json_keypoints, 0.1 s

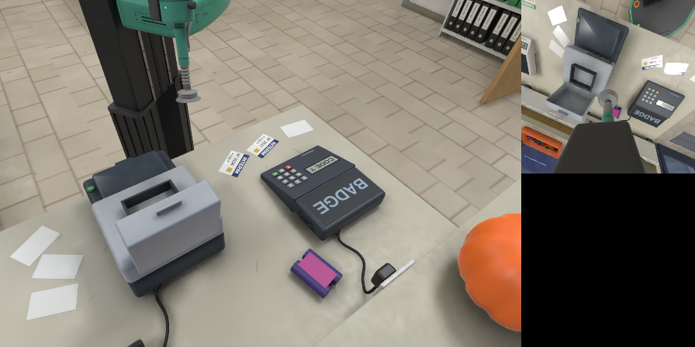R 277 -345 293, 15 -27 -95, 18 95 -24, 40. Camera 564 -784 659, -21 64 -74, 94 34 3
{"arm": {"points": [259.6, -312.4, 407.4, 271.9, -373.3, 300.4, 282.5, -316.0, 285.9]}}

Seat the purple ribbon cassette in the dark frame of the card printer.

{"arm": {"points": [298.8, -313.6, 381.9, 325.2, -381.7, 282.1, 327.5, -325.2, 262.2]}}
